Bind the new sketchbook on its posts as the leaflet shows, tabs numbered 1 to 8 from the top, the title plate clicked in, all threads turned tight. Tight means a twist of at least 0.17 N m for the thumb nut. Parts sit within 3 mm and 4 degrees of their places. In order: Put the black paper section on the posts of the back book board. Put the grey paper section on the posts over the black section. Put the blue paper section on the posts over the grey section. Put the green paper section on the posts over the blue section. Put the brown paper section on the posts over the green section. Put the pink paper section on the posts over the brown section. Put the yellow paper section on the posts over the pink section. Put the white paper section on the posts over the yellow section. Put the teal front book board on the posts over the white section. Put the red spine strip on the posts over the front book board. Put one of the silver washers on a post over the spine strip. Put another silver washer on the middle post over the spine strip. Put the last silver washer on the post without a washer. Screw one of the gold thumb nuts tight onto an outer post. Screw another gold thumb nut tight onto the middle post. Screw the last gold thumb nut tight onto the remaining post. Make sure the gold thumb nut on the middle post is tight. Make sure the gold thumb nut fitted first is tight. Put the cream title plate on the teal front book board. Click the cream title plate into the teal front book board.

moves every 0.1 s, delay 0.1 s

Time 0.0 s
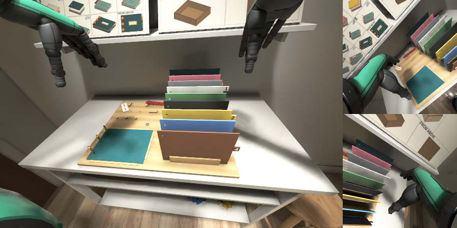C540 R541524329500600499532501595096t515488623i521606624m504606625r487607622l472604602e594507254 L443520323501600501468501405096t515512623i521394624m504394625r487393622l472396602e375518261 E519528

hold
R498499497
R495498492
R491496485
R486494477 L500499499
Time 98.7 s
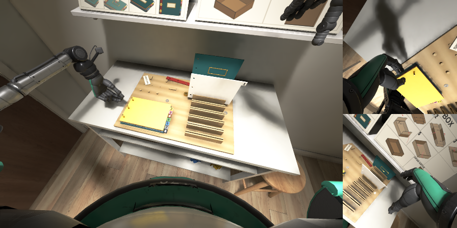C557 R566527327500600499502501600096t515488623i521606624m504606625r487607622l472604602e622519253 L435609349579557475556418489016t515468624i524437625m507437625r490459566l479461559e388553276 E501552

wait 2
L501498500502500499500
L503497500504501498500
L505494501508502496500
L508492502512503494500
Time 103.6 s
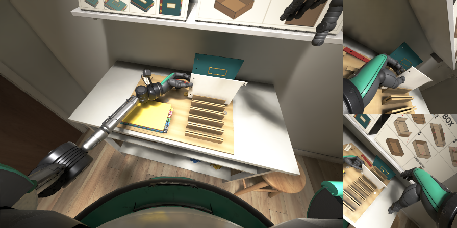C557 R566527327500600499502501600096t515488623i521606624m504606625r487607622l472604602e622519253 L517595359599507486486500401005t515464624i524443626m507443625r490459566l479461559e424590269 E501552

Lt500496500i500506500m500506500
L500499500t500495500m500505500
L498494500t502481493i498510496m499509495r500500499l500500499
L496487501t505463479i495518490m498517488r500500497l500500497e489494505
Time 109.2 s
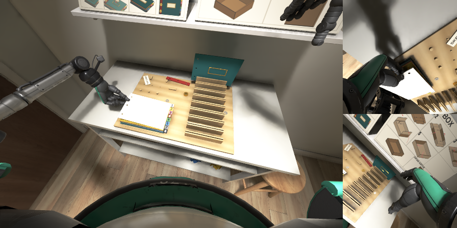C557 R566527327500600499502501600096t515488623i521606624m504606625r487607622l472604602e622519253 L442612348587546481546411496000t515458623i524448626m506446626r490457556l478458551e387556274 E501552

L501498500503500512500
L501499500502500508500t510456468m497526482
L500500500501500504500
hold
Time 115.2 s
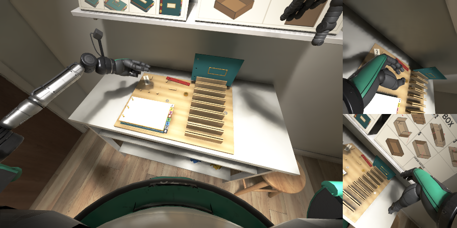C557 R566527327500600499502501600096t515488623i521606624m504606625r487607622l472604602e622519253 L469585374597522493503459409016t515469624i523437625m506437625r490460566l479461559e395567275 E501552

L541498517516505492500
L548504517514504493500
L551507517512503494500
L551508517510503495500
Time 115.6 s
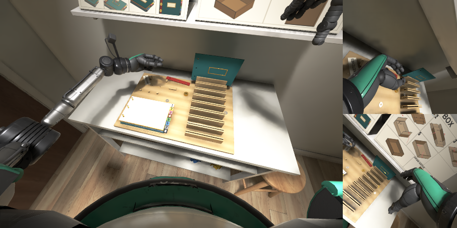C557 R566527327500600499502501600096t515488623i521606624m504606625r487607622l472604602e622519253 L484584380598514490494478403016t515469624i523437625m506437625r490460566l479461559e408574280 E501552

L551509516510503495500
L551510515510502496500
L549509514509502496500
L543507508506501497500
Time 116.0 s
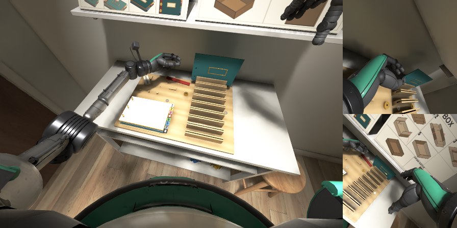C557 R566527327500600499502501600096t515488623i521606624m504606625r487607622l472604602e622519253 L508589388599508487488495401016t515469624i523437625m506437625r490460566l479461559e438574290 E501552

L535504502504501499500
L524502499
L516500498
L508501498
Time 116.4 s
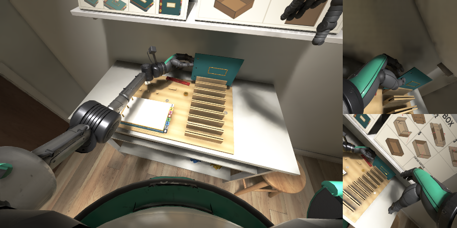C557 R566527327500600499502501600096t515488623i521606624m504606625r487607622l472604602e622519253 L521591389599507486486500401016t515469624i523437625m506437625r490460566l479461559e448571293 E501552

hold
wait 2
L500500500
hold
hold
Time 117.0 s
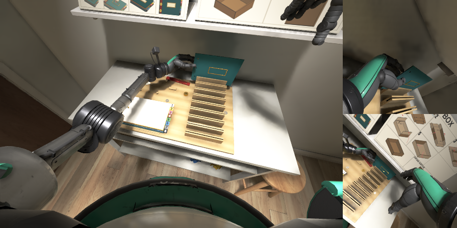C557 R566527327500600499502501600096t515488623i521606624m504606625r487607622l472604602e622519253 L523591388599507486486500401016t515469624i523437625m506437625r490460566l479461559e448571293 E501552

L500499500t500498500i500503500m500503500
Lt500495500i500505500m500505500
Li500505500m500505500
Lt500496500i500506500m500505500
Lt500496500i500506500m500505500
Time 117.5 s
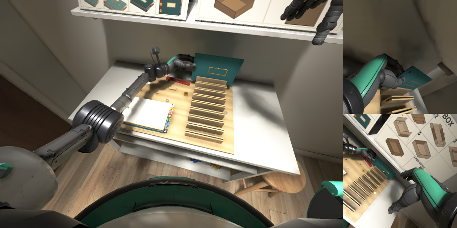C557 R566527327500600499502501600096t515488623i521606624m504606625r487607622l472604602e622519253 L523591388599507486486500401008t515465624i523441626m506442625r490460566l479461559e448571293 E501552

Lt500496500i500506500m500505500
Lt500496500i500505500m500505500
Lt501491497i499505498m499505498
Lt504471486i496515493m498514492r500500498l500500498
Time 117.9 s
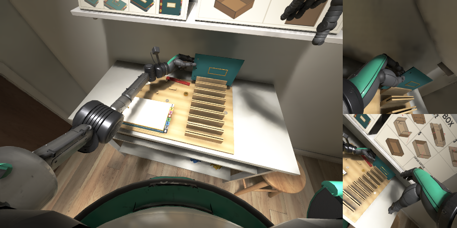C557 R566527327500600499502501600096t515488623i521606624m504606625r487607622l472604602e622519253 L523591388599507486486500401000t515462625i524447626m507447626r490460566l479461559e448571293 E501552

Lt507456471i494523486m498521484r500500497
L499499500t509453466i494525484m500524482r500500497l501500497
L498494500i494526485m502524483r500500497
L497486501t508455468r500500497l501500498
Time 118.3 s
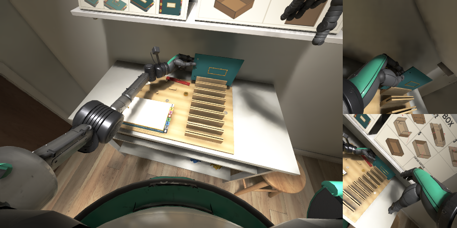C557 R566527327500600499502501600096t515488623i521606624m504606625r487607622l472604602e622519253 L523590389599507486486500401000t515458623i523448625m505447625r490460563l479460557e448572293 E501552

L493477502r500500497l500500498e484499501
L487471503499500500500i493527484r500500497l500500498
L471476506
L457487507497500500500r500499497l500499498
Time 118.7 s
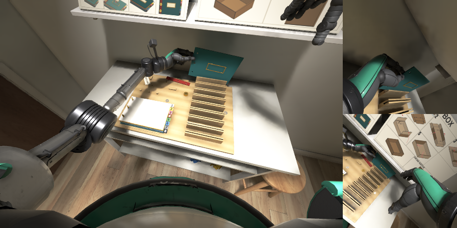C557 R566527327500600499502501600096t515488623i521606624m504606625r487607622l472604602e622519253 L519581390599508486486499401000t515459623i524448625m506447625r490460560l479460554e440571293 E501552

L452496499491500501500
L456502488486501503500
L461506480483501504500r499499499l500499499
L464506477481501504500e454496486
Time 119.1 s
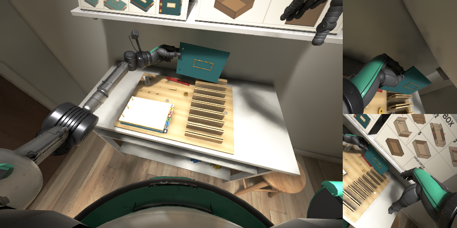C557 R566527327500600499502501600096t515488623i521606624m504606625r487607622l472604602e622519253 L500580388599509485487485402000t515459623i524448625m506448625r490460557l479459552e423572289 E501552

L467506476480501503500e456492486
L467506477481500504500r500498499l500499499
L467507478481500504500
L466507479481501504500
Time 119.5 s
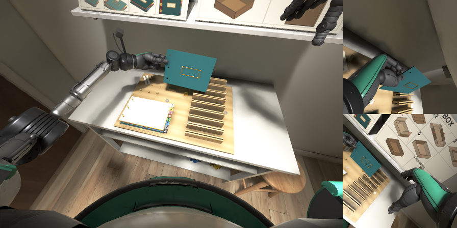C557 R566527327500600499502501600096t515488623i521606624m504606625r487607622l472604602e622519253 L485583378598510483489458410000t515459623i524448625m506448625r490458556l478458551e405569283 E501552

L466509478480501504500
L466510478481501504500
L466511478481501503500
L466512478481501503500
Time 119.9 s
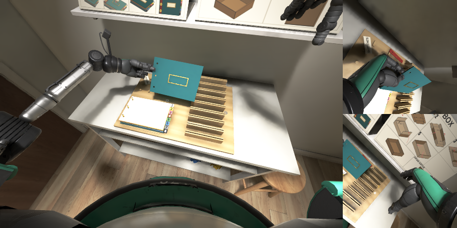C557 R566527327500600499502501600096t515488623i521606624m504606625r487607622l472604602e622519253 L471587369597510480492434425000t515459623i524448625m506448625r490457556l478458551e395564277 E501552

L466512478481501504500
L467512478481501504500
L468514480481501504500
L470516481481501504500
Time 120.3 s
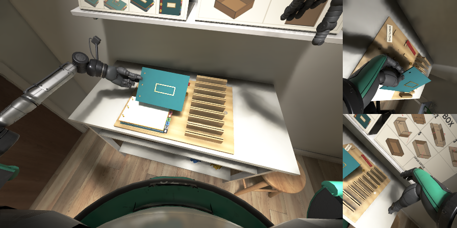C557 R566527327500600499502501600096t515488623i521606624m504606625r487607622l472604602e622519253 L457592359597509477495416446000t515459623i524448625m506448625r490457556l478458551e389561273 E501552

L472517482481501504500
L473519483481500504500
L476520485481500504500
L480521488481501504500
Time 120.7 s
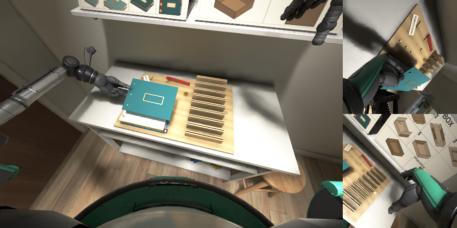C557 R566527327500600499502501600096t515488623i521606624m504606625r487607622l472604602e622519253 L445600351596508475501404472000t515459623i524448625m506448625r490457556l478458551e388559272 E501552

L488522493482501504500
L495521497484501503500e515501517
L500516499488501502500
L501510500493500502500t506455468i493528484m498524484
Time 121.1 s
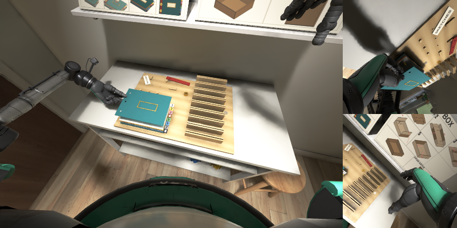C557 R566527327500600499502501600096t515488623i521606624m504606625r487607622l472604602e622519253 L441609348596506472505400496000t515459623i524448625m506448625r490457556l478458551e393560278 E501552

L500505500497500501500
hold
hold
hold
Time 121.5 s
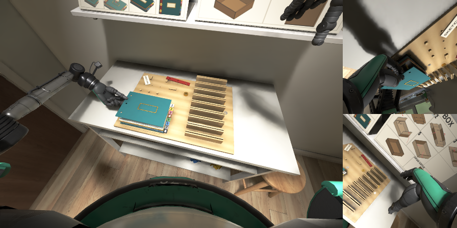C557 R566527327500600499502501600096t515488623i521606624m504606625r487607622l472604602e622519253 L441611348596506472506400500000t515459623i523448626m506447625r490457556l478458551e394561279 E501552

hold
hold
hold
L501501499501500501500
L501502498502499504500
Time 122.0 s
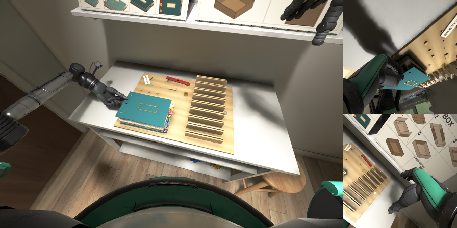C557 R566527327500600499502501600096t515488623i521606624m504606625r487607622l472604602e622519253 L441611348596506472506400500000t515459623i523448626m506448625r490457556l478458551e394560279 E501552

L500501498503499508500
L500499499503500512500
L501497500504500515500
L501497500504500517500
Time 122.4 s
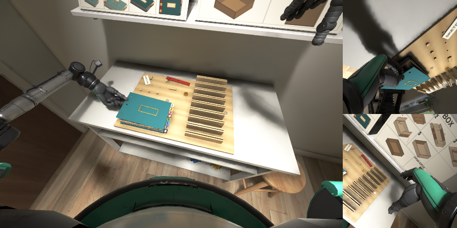C557 R566527327500600499502501600096t515488623i521606624m504606625r487607622l472604602e622519253 L441612348594520473520402496000t515459623i523448626m506447625r490457556l478458551e390558276 E501552

L501498499504500518500
L501497500505500517500
L501498499504500516500t506456470i493528483m497525483
L501498500504500515500
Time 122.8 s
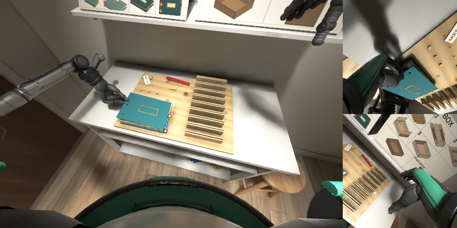C557 R566527327500600499502501600096t515488623i521606624m504606625r487607622l472604602e622519253 L441612348586545475544411490000t515458623i523447626m506447626r490457556l478458551e388554276 E501552

L501499500503500511500
L501498500502500507500
hold
hold
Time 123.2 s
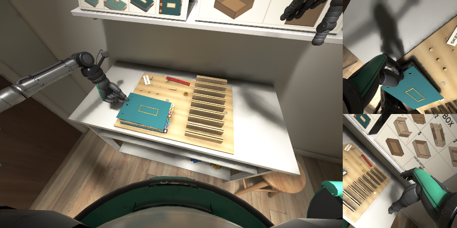C557 R566527327500600499502501600096t515488623i521606624m504606625r487607622l472604602e622519253 L441612348579557477556418488000t515457623i524447626m507446626r490457556l478458551e387553276 E501552

hold
Lt506458470i492529482m497526481
hold
L500501500
Lt506458472m497527481
hold
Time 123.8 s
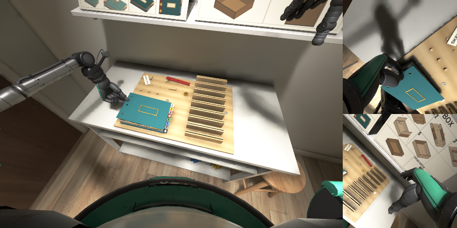C557 R566527327500600499502501600096t515488623i521606624m504606625r487607622l472604602e622519253 L441612348579557477556418488000t515457622i524447626m506446626r490457556l478458551e388553276 E501552

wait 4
L501501499
L501502499
L501503500
L501504500
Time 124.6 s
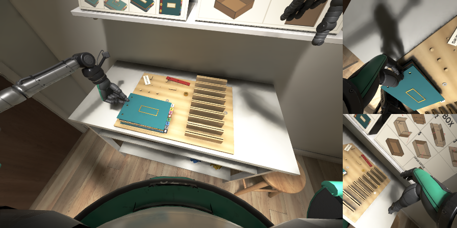C557 R566527327500600499502501600096t515488623i521606624m504606625r487607622l472604602e622519253 L442613348579557477556418488000t515457623i524447626m507446626r490457556l478458551e388553276 E501552

L500503500
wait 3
Lt506459473i491530482m497527480
hold
hold
L499499500t502477489i495516493m499515491
L497499501t500499500i499500500m500501500
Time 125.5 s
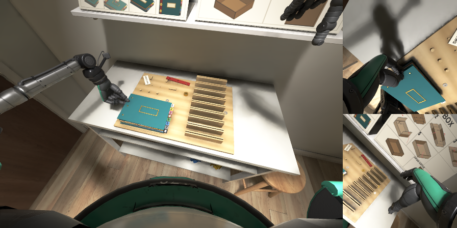C557 R566527327500600499502501600096t515488623i521606624m504606625r487607622l472604602e622519253 L442613348579557477555418488000t515457623i524447626m506446626r490457556l478458551e388553276 E501552

L494499502t501501500i501499500m501500500
L490498502t502501500m503499500
L487493503500499500500t501501499i502499499m501499499
L487488503t500501499i501498499m501498499
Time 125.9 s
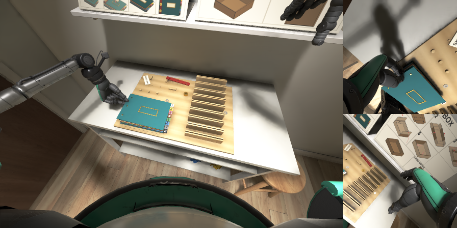C557 R566527327500600499502501600096t515488623i521606624m504606625r487607622l472604602e622519253 L439613349579557477556418488000t515460623i523445626m505444627r490457556l478458551e387552276 E501552

L489486502t500508501i501492500m501492499r500500503l501502502
L492487502i500493500m500494499r500501504l500501502
L496492501r500503505l500501504
Lt500503501m500499500r500502505l500501503
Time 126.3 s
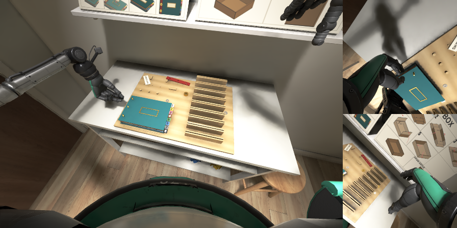C557 R566527327500600499502501600096t515488623i521606624m504606625r487607622l472604602e622519253 L435608349579557477556418488014t515466624i524438625m506438625r490458559l478459553e386551275 E501552

Lr500500504l501502504
Li500501500r500499503l501502503
Lr500500502l501501504
Lr500500502l500500502
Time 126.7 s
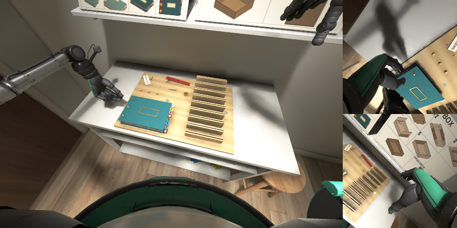C557 R566527327500600499502501600096t515488623i521606624m504606625r487607622l472604602e622519253 L435607349579557477556418488016t515469624i524438625m506437625r490459564l479461557e386551275 E501552

hold
Lr500500501
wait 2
R500499500 L500499500
R500498500e499501501 Le499500501
Re499504504 L500498500e497503501
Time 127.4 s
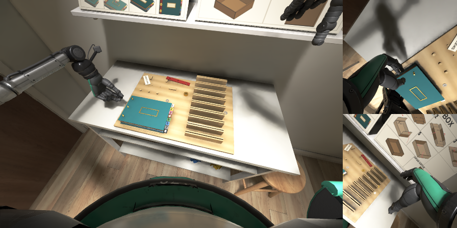C557 R566527327500600499502501600096t515488623i521606624m504606625r487607622l472604602e622519253 L435607349579557477556418488016t515469624i524438625m506437625r490459566l478461559e386551275 E501552

Re498509507 Le496508501
R500499500e498512509 Le495511501
Re497513510 Le495513501
Re497514512 L500499500e495514502
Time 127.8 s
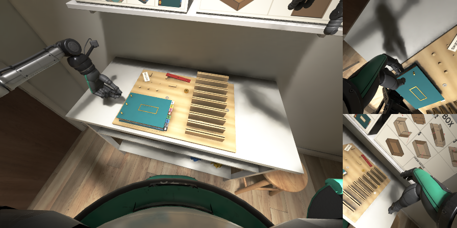C558 R566520325500600499502501600096t515488623i521606624m504606625r487607622l472604602e621517255 L435601347579557477556418488016t515469624i524438625m506437625r490459566l478461559e384549274 E501552

Re496514512 Le495514502
R500499499e497513512 Le496514502
Re497512511 L500499500e497513502
R500500500e497509509 Le497510502
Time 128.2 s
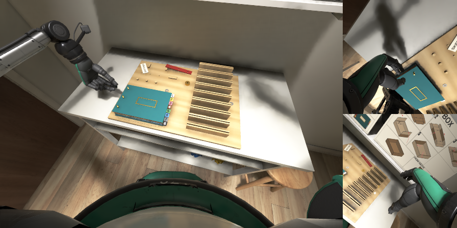C560 R566512322500600499502501600096t515488623i521606624m504606625r487607622l472604602e620514256 L435593344579557477556418488016t515469624i524438625m506437625r490459566l478461559e383545271 E501552

Re498508507 L500501500
hold
L500499500
R500500499
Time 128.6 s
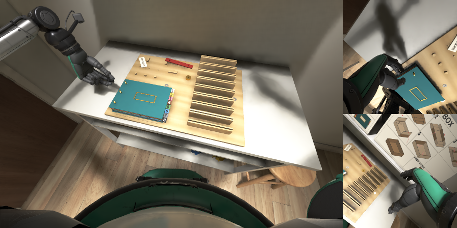C561 R566507320500600499502501600096t515488623i521606624m504606625r487607622l472604602e619511256 L434588343579557477556418488016t515469624i524438625m506437625r490459566l478461559e381543269 E501552

hold
hold
hold
L503497500501502500500t500505500i500494500m500495500
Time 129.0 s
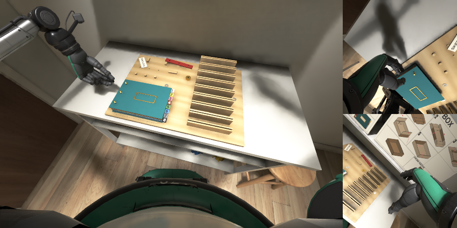C561 R566507320500600499502501600096t515488623i521606624m504606625r487607622l472604602e619512257 L434588343579557477556418488016t515469624i524438625m506437625r490459566l478461559e382543270 E501552

L507494501502504500500t500511500i500489500m500489500
L514490502504507499500
L522489503506511498500
L528489505508514498500
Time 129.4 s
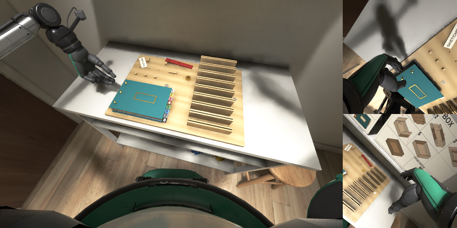C561 R566507320500600499502501600096t515488623i521606624m504606625r487607622l472604602e619512257 L439585343578557474554418480036t514478625i524428625m506427625r490459566l478461559e383543272 E501552

L531489505509515498500
L533491505509516499500
L534494505510516499500
L535497505510515499500
